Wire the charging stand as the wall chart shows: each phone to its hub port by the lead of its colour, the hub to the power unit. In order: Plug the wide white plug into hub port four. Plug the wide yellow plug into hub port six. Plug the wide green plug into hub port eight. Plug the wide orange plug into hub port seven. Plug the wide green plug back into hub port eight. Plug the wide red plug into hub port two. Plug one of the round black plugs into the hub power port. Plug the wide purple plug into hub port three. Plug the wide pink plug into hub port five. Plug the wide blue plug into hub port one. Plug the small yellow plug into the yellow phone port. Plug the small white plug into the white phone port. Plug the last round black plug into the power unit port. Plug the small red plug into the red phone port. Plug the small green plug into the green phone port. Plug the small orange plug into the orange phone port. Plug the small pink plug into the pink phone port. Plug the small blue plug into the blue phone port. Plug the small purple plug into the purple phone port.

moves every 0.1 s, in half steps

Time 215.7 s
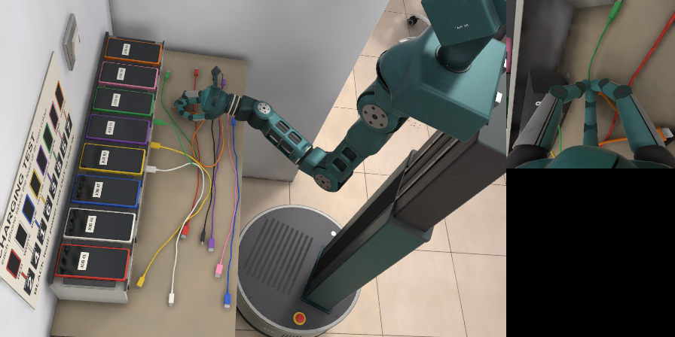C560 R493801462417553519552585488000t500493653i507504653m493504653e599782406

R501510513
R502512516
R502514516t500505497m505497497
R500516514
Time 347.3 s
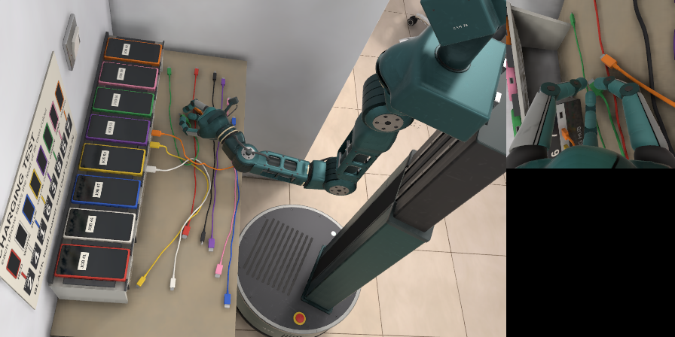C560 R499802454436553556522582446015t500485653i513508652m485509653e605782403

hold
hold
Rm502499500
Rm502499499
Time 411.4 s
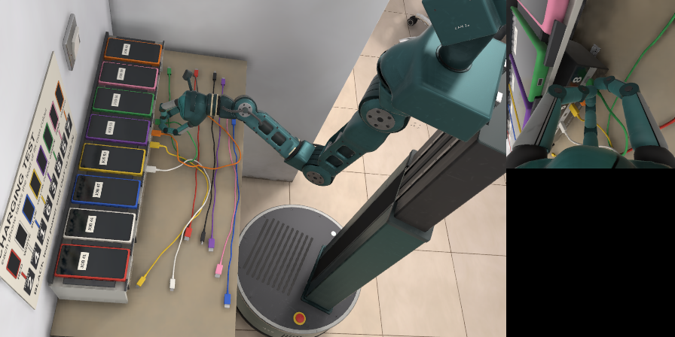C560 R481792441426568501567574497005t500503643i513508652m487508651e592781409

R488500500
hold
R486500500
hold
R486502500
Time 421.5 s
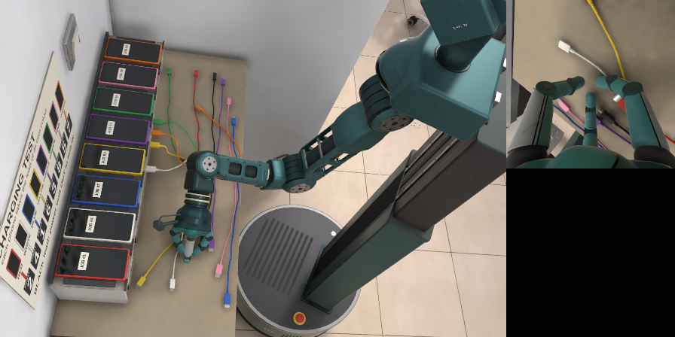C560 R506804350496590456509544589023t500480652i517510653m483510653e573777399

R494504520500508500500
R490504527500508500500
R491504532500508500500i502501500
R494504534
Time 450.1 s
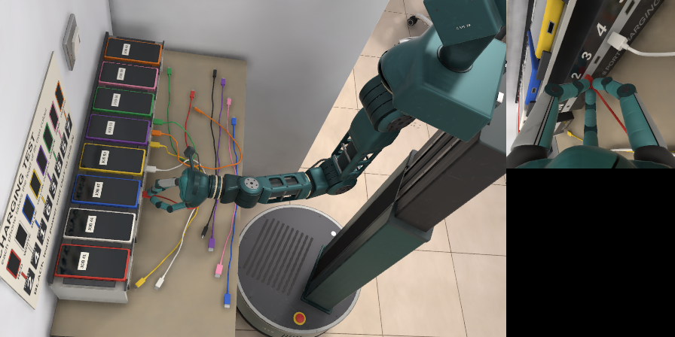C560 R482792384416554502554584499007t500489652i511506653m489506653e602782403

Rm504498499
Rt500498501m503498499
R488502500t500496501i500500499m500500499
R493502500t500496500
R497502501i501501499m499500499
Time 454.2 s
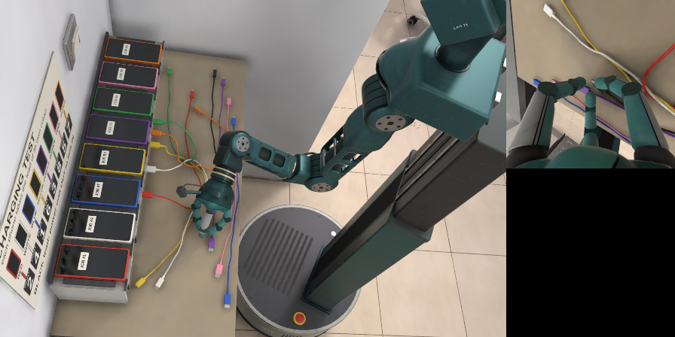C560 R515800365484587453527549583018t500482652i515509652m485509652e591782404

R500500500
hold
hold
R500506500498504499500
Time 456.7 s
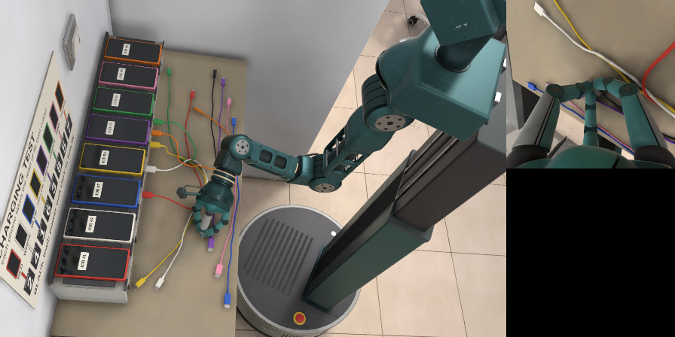C560 R515804365483586452529551581004t500495649i512507652m489506652e593782404

R494494484500494500500i490494495
R490496472500488500500t500500499
R488498456500482500500t500499500m510494495
R487500446500478500500i491495495
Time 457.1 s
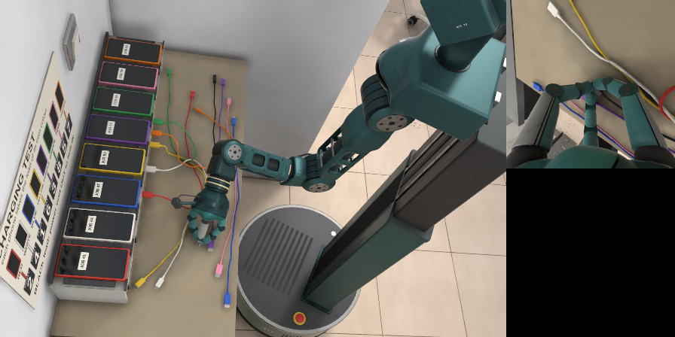C560 R513803358488586451521550584005t500495648i512507652m489506652e588781403

R488498438500476500500t500501500i490494494m510494494
R490498434500478500500m511494494
R491500432500482500500
R493502436500486500500
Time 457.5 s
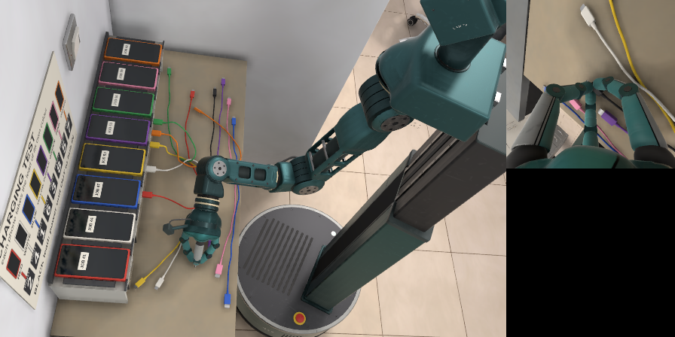C560 R511803344496587450508550586004t500495649i512507652m489506652e579779400

R495502445499492502500i490494495
R498504456m510494494
R499504468t500499500i491495495
R500502481498500499500m510494495
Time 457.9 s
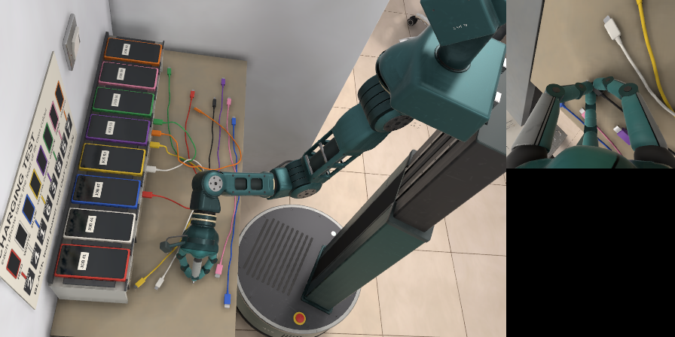C560 R511804335496586450506550586004t500495649i512507652m489506652e576778396

Rm509495495
Rt500501500i490494495m510494494
R500500500m511494494
hold
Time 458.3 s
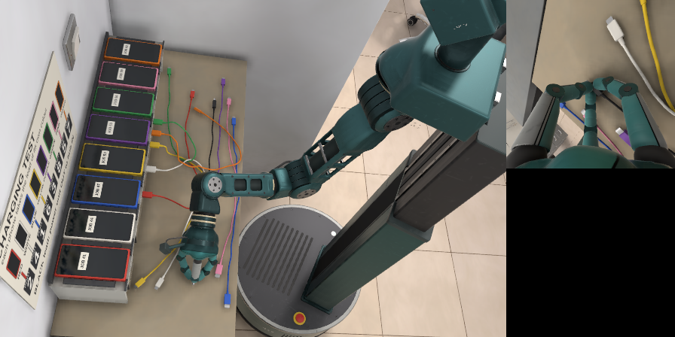C560 R511804334497586450506551586004t500495649i512507652m489506652e576778396

hold
Rt500499500i491495495m509495495
Rt500494502i496498498m503498498
Rt500488504i502501500m497502500
Rt500488503i504502500m495503500
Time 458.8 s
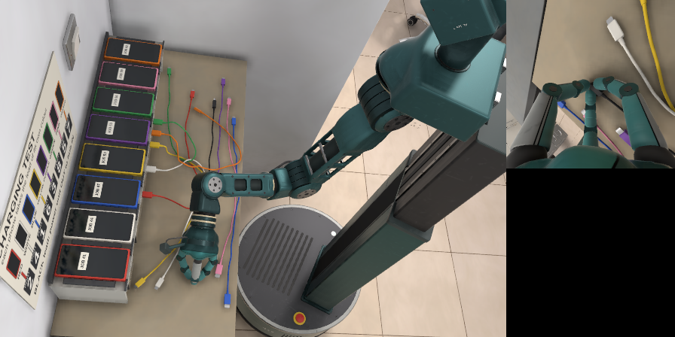C560 R511804334497586449506551586012t500487651i513507652m488507652e576778396

Ri505503500m495503500
Rm495503501
Ri504502501
Rm496502501
Rm496502501
R500500500i503501502
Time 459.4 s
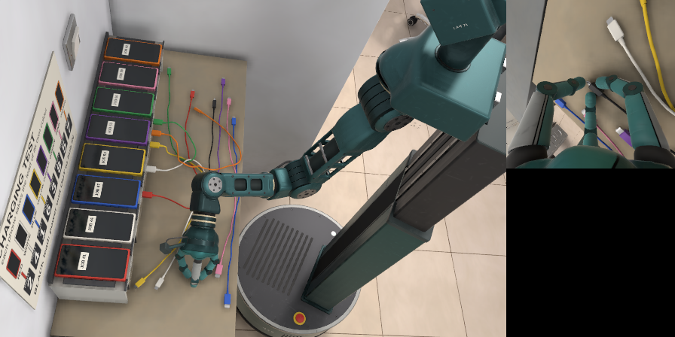C560 R511804334497586449506551586021t500482652i516509652m484509652e576778396

R500498500494500501500
R501498503480500501500
R501500506470500502500m500500501
R500500507468500501500m502499500
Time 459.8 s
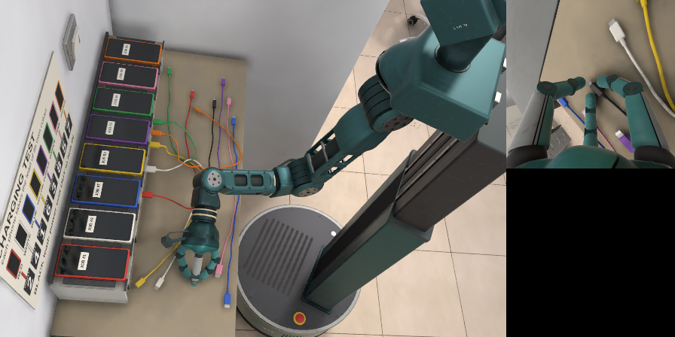C560 R511803335496578437505563577024t500482652i518510653m482511653e578779398

R501502510468500501500i500500501
R500502512467500503500i499499499
R500504512467500503500i498499499
R500504512467500503500
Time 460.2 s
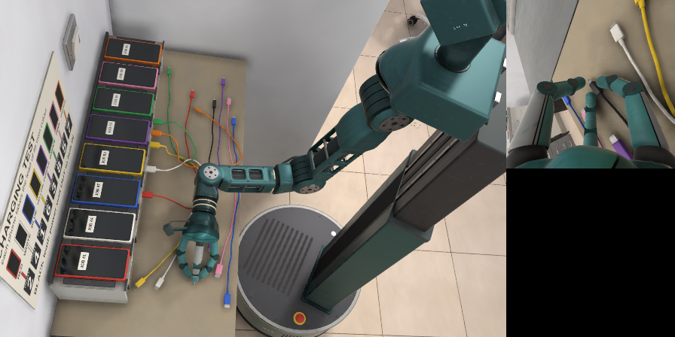C560 R511803337495560420504580560022t500482652i517510653m483510653e580779401

R501504510476500501500
R500506504
R500508500497500501500
R501512498
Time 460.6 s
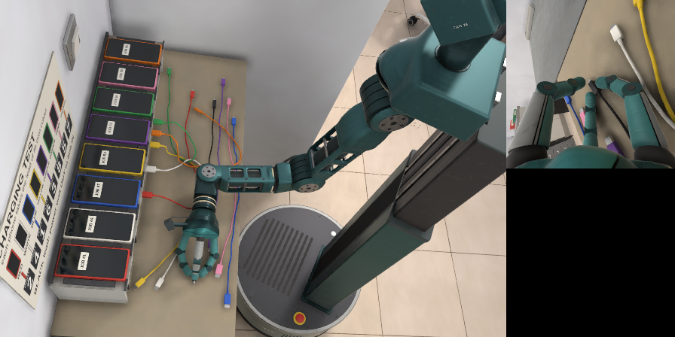C560 R511804338494553415503585553020t500482652i516509652m484509652e580779401

R501514498
hold
R500512500
Ri502501501
Rm497502501
Rt500504500i498499501m502499501
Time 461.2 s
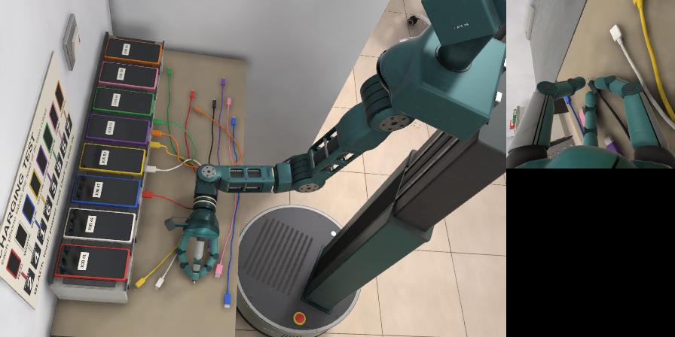C560 R511804338494553415503585552018t500482652i514508652m486508652e580779401

R500514500i497498501
Rt500504500m503499501
R499514497t500500499i501500500m499500500
Rt500503498i496498497m504498497
R499516497t500507496i490495494m509495494
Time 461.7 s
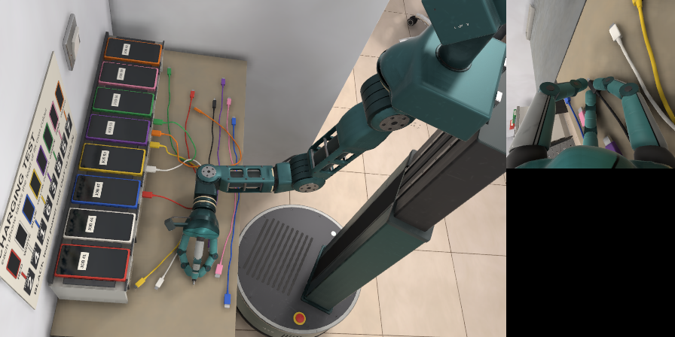C560 R511804338494552415503585552011t500487651i512507651m488507651e580779401

R501516498t500511495i485492491m514492491
Rm514492492
hold
Rt500501500
R501512498
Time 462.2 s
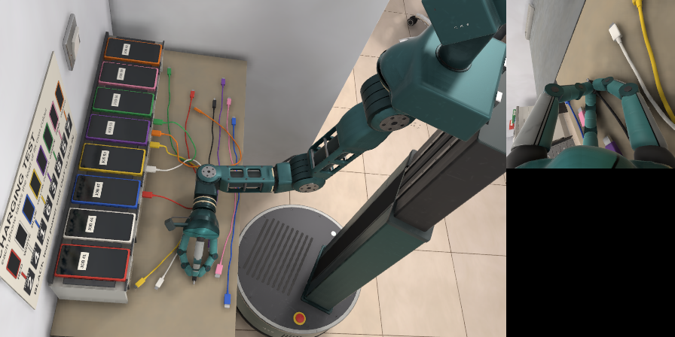C560 R511804338494553415503585553003t500496647i511506651m489506651e580779401

R501508498
R501502498
R501498498t500501499
R501492498
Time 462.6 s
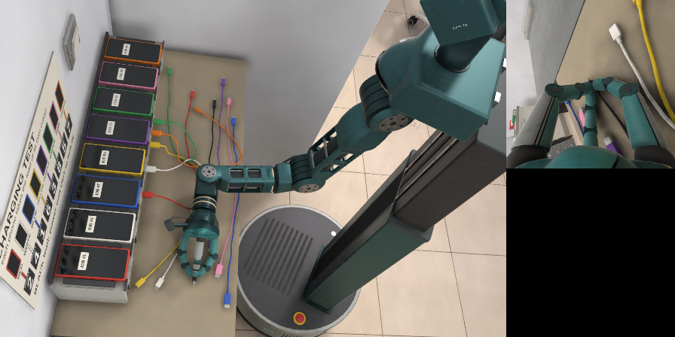C560 R511804338494553416504584553003t500496647i511506651m489506651e580779401

R501488498
R500480500
R500468500
R500466500
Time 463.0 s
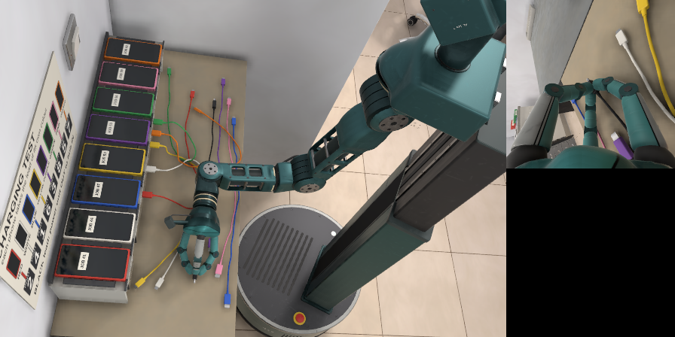C560 R511799337494553416504584553003t500496647i511506651m489506651e581780401

hold
R500496500
hold
hold
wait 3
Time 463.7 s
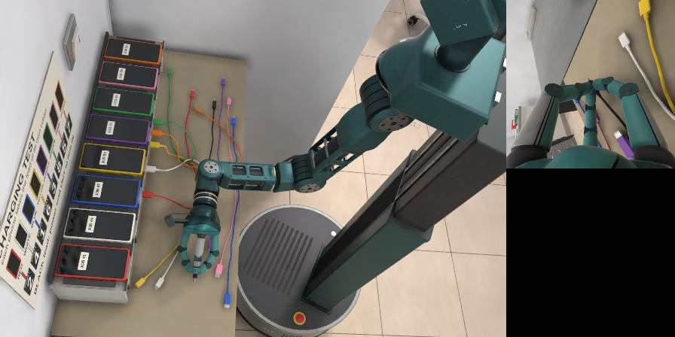C560 R511797337494553416504585553003t500496647i511506651m489506651e581780401

R501490510497512501500
R502478523495526504500
R503472535494542506500
R502470544493552503500
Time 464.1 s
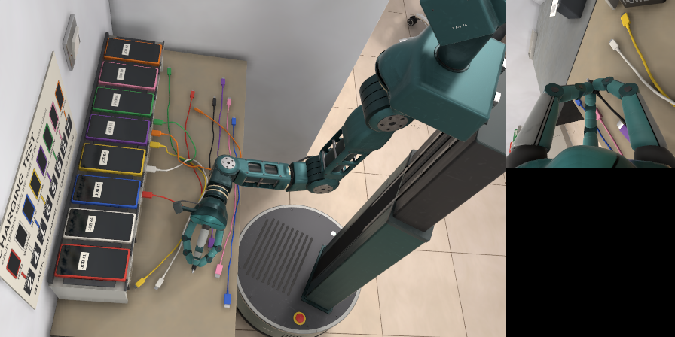C560 R511793343474550418513586549003t500496647i511506651m489506651e591782403

R501474550493558503500
R494478551495558504500
R485482545496556502500
R480484539496554502500
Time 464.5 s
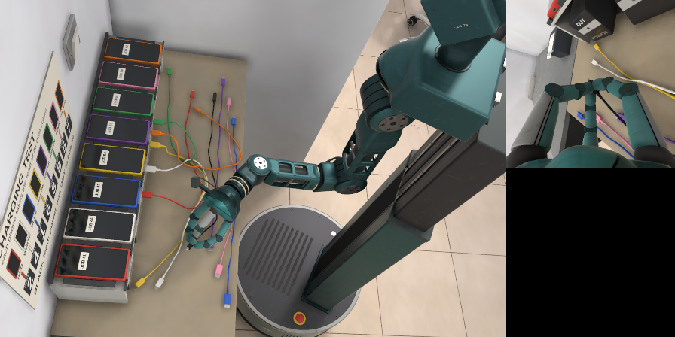C560 R508788354442547433530588536003t500496647i511506651m489506651e610782404

R473488530498550503500
R470488524498546503500
R466488516498542503500
R464490512498540503500
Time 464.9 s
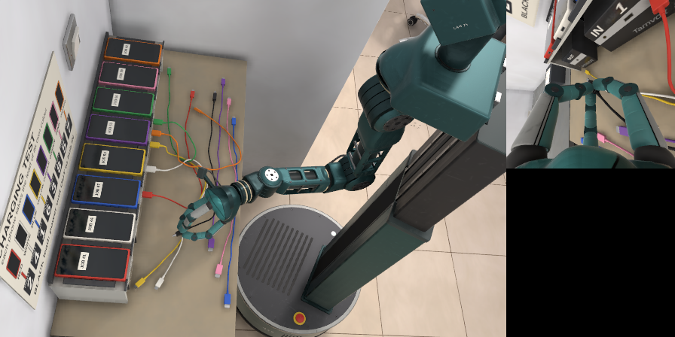C560 R500785359423545455538589524003t500496647i511506651m489506651e616781407

R464494508499540502500
R466498504499538497500
R467500503499538497500
R470504502499538494500
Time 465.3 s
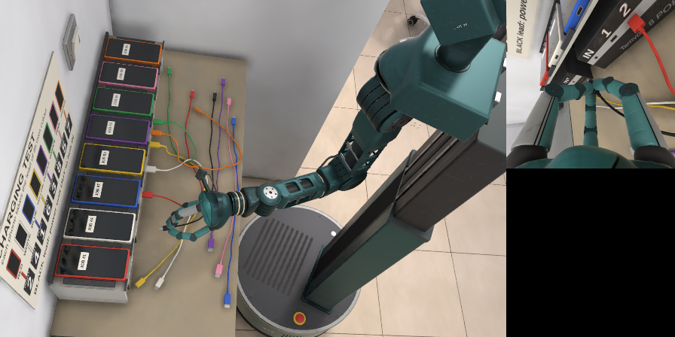C560 R493785360414546478544589511003t500496647i511506651m489506651e609782407

R473508502500538493500
R476516501502538489500
R478518500503534488500
R481518500500526488500
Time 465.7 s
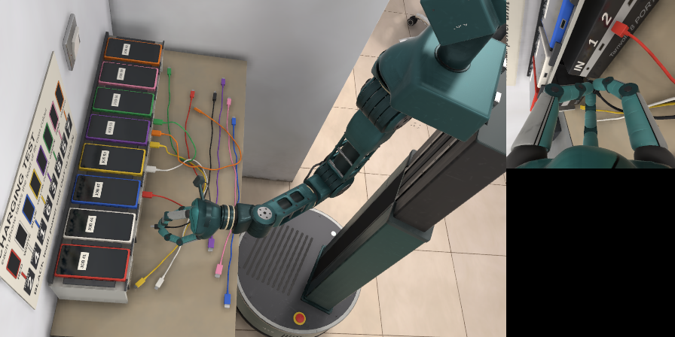C560 R488789361415552500552585500003t500496647i511506651m489506651e600782401

R477522499500516493500
R473522502
R480514501
R492504502
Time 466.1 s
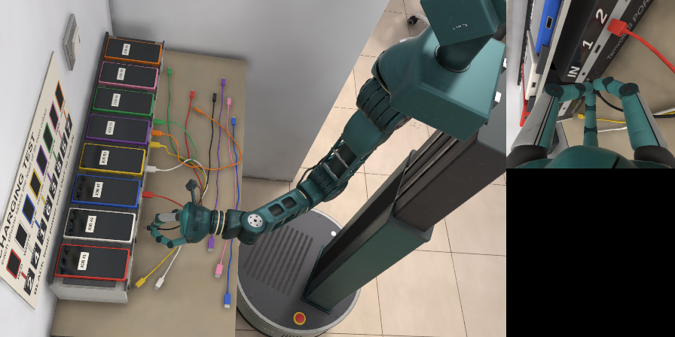C560 R484792361416554505554584497003t500496647i511506651m489506651e595782398

hold
hold
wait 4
R493500500
R486502500
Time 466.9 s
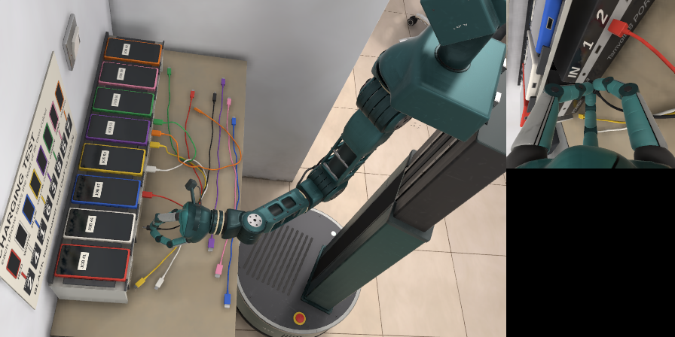C560 R483792361416554504554584497003t500496647i511506651m489506651e594782397

R484502499
R488500500
R493500500
R493500500
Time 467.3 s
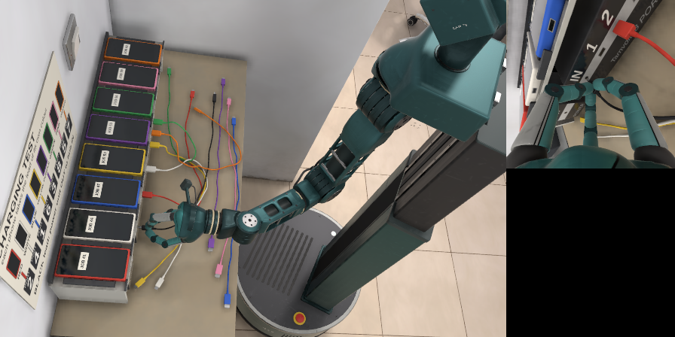C560 R481792361416554504554584497003t500496647i511506651m489506651e592781396

R493500500
R493498500
R493498500
R493500500
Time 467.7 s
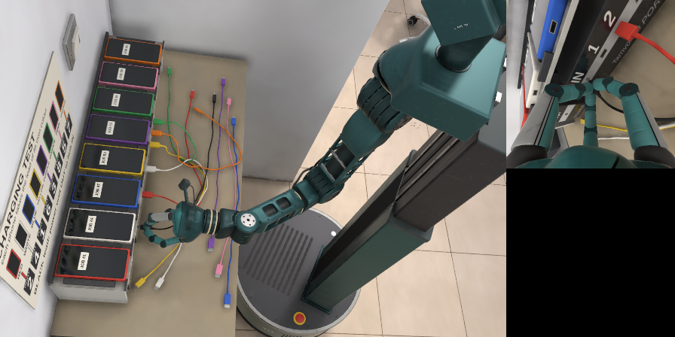C560 R480792361416554505554584497003t500496647i511506651m489506651e592781396

hold
hold
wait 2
R493500500
R490500501
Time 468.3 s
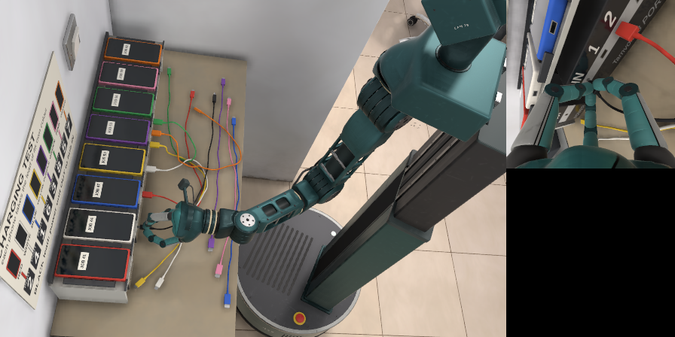C560 R479792361416554504554584497003t500496647i511506651m489506651e591781396

R488500500
R487502499
R486502500
R484502502
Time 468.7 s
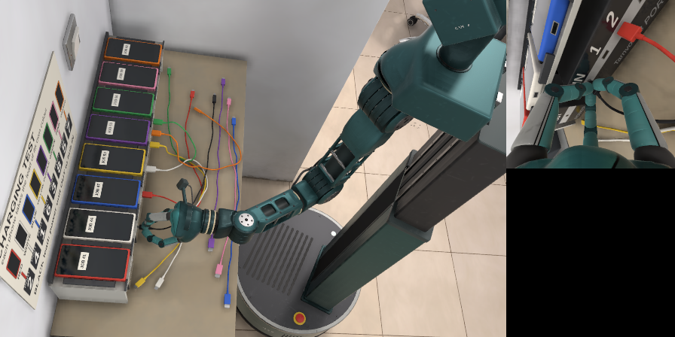C560 R479792361416554504554584497003t500496647i511506650m489506650e591781395

R483502501
R480502501
R478502500
R484502499
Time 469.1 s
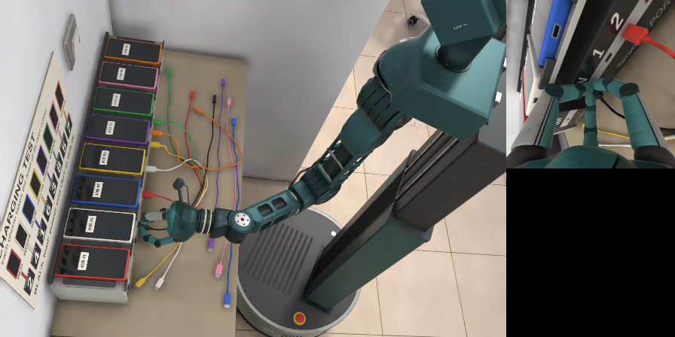C560 R476792361416554505554584497003t500496647i511506650m489506650e589781395

hold
hold
R496500500
R499500502
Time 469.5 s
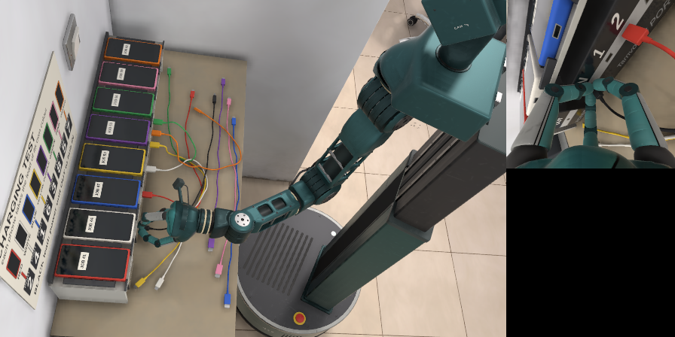C560 R476792362416554505554584497003t500496647i511506651m489506651e589781395

hold
R498500499
R498500499
hold
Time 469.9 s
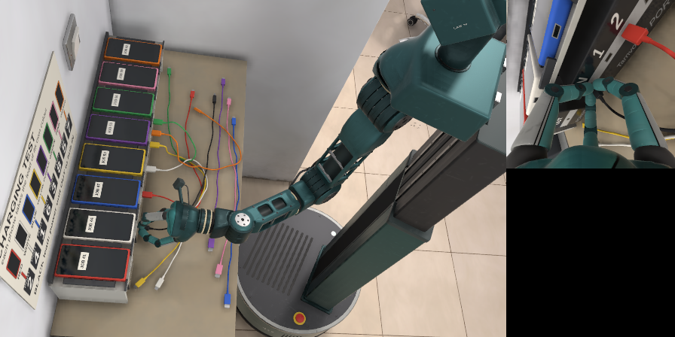C560 R476792362416554505554584497003t500496647i511506651m489506651e589781395

hold
hold
R499502502501500517500
R501504503501500532500t500498502i490494495m510494495
R502506501501500539500t500493504i497498499m503498499
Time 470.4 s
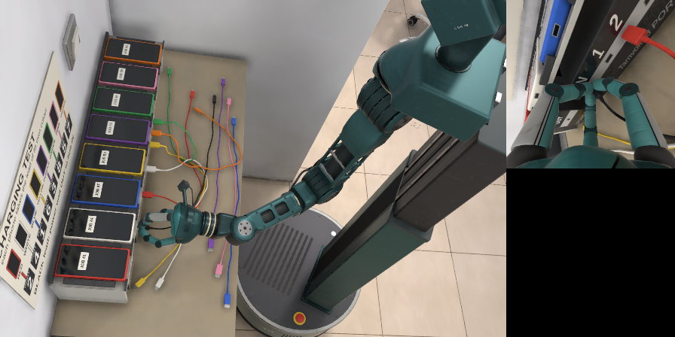C560 R477792362409542505542591498004t500495648i511506651m489506651e591781395

R501506498501500539500t500489505i502501501m498501501
R499502497500498526500t500490504i503502502m497502502
R499500497501498510500
Rt500495502
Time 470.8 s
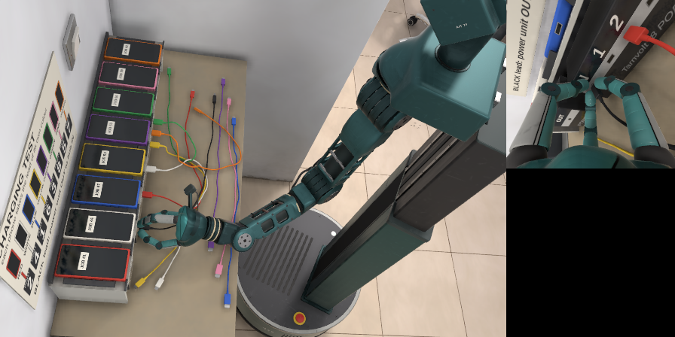C560 R477792362404527505527596499013t500488651i514508653m486508653e591781395

R500500500500500500500t500494503
R507500500499498494500t500494503
R516500501500496486500t500493503
R522498502499496476500
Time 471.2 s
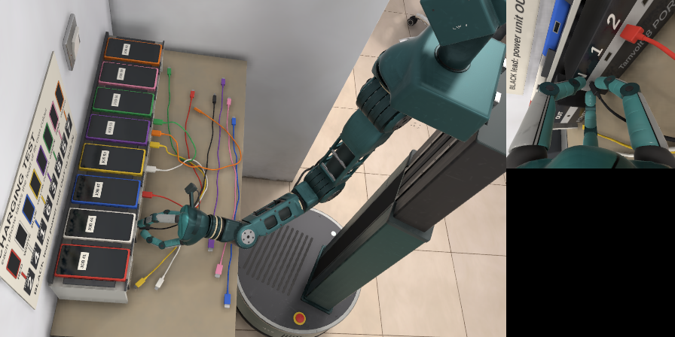C560 R479793362406534503534594499018t500482654i515508653m486508653e593782397

R523496501500498471500t500501500
R520496499500500471500t500503499
R516498498500500474500
R508500498500498481500i499500499
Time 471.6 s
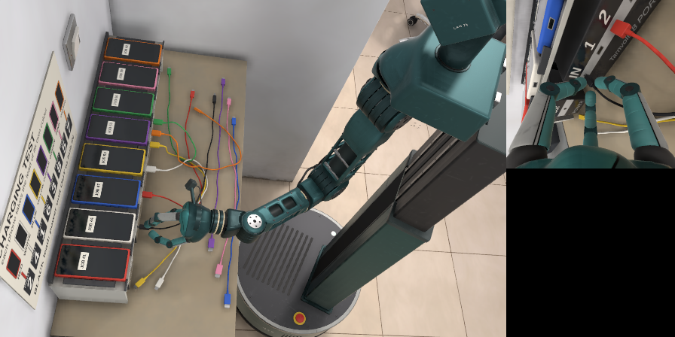C560 R483792361415552502552585499016t500484653i514508653m486508653e595782398

R503502499
R502502501
hold
hold
hold
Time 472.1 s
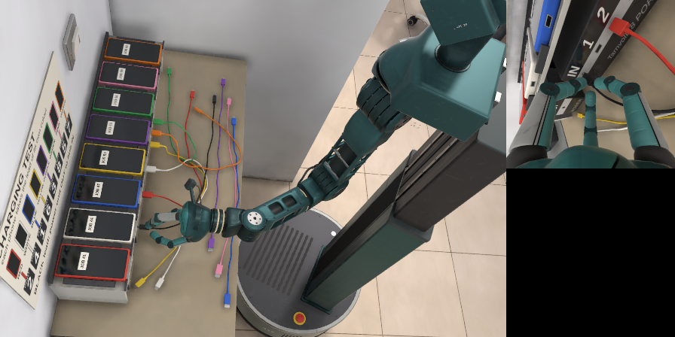C560 R484793361416554502554584499016t500484653i514508652m486508653e595782398

R499502502498502499500t500506500i496498501m505497500
R497506501
R497504501t500506500i496498500m505497500
R497502501t500506499i494497499m505497499
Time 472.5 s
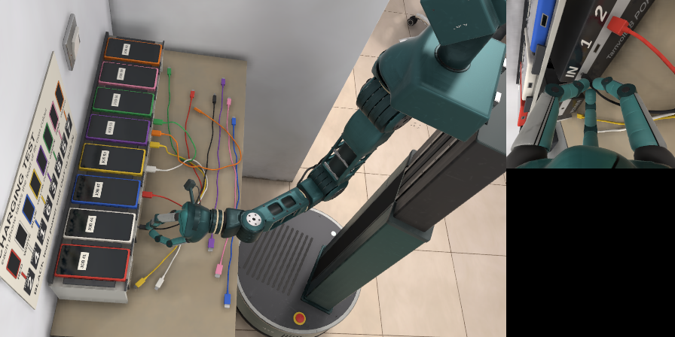C560 R483794362416554502554584498007t500489653i511506653m490506653e595782398

R497500501t500506499i494497499m505497499
R496500500t500502499i498499499m503499499
R493498500t500506497i492495495m508495495
R487496501t500510495i486492492m514492492
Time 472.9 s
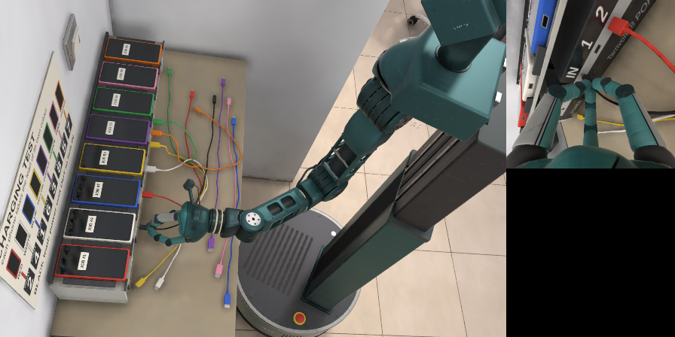C560 R483793362416554502554584498003t500493652i510506653m491505653e595782398

R483496501t500512494i484491490m516491490
R480494501t500506497i489494494m511494494
R473494502t500503498i491495495m509495495
R468496501
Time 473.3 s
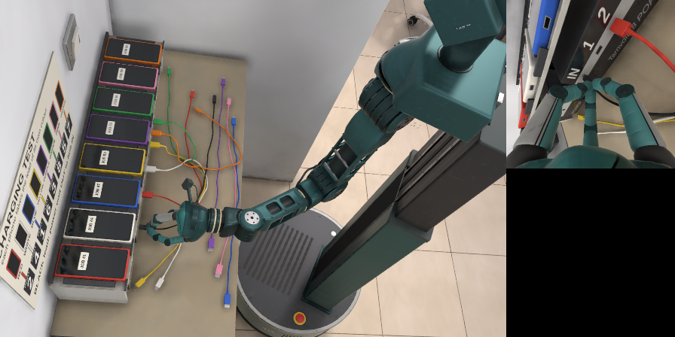C560 R482793362416554502554584498000t500496651i510506653m491505653e593782397

hold
R480502501
hold
hold
R484502502t500502499i492495496m508495496
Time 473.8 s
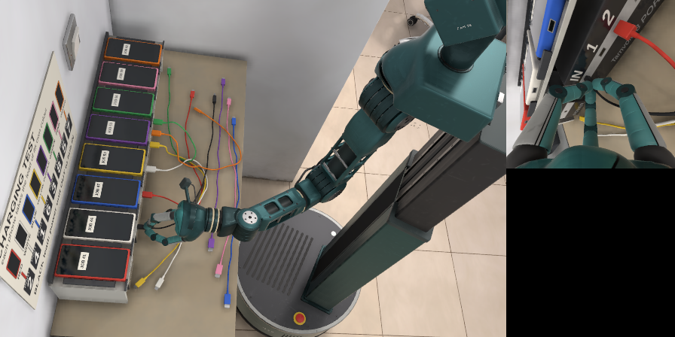C560 R481792362416554502554584498001t500495651i510506653m491505653e593782397

R490502501t500497501i496498498m503498498
R494502501t500491501i501501499m498501499
R497502501t500490502i503502500m496502500
R499500502t500491501i504502500m496503500
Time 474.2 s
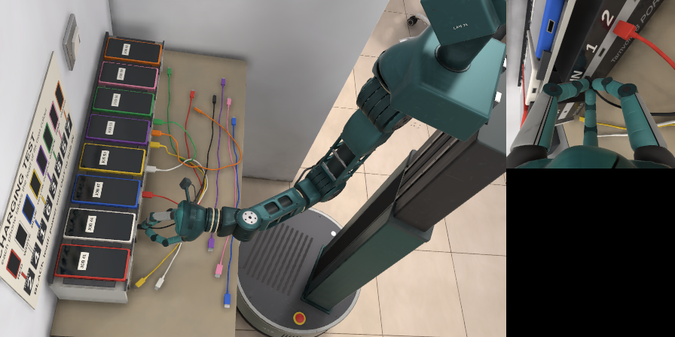C560 R481792362416554502554584498010t500487652i511506652m489506652e593782397

R502498501t500496501i504502501m496502501
R504494500t500499500
R507488500i501500500m499500500
R513480499
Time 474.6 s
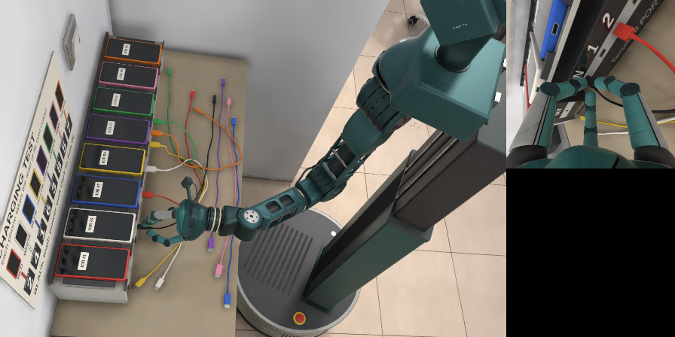C560 R482791362416554502554584498015t500484653i514508653m486508652e594782398

R514474500i499500500m501500500
R510480499
R504490500
hold
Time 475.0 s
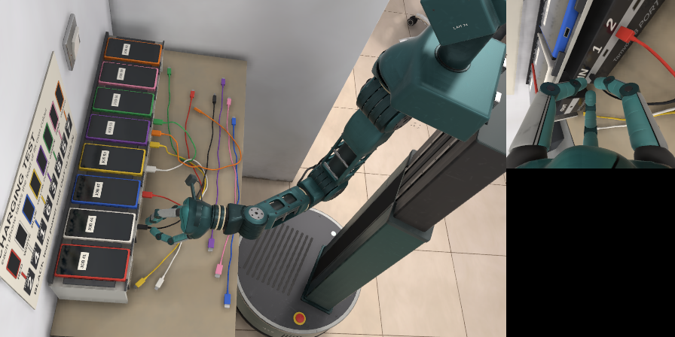C560 R484787362416554502554584498014t500484653i513508653m487508653e595782398

R500498500
hold
hold
R504498500501492503500t500503500i497498500m503499500
R509496504500484507500t500503499i496497498m504498498
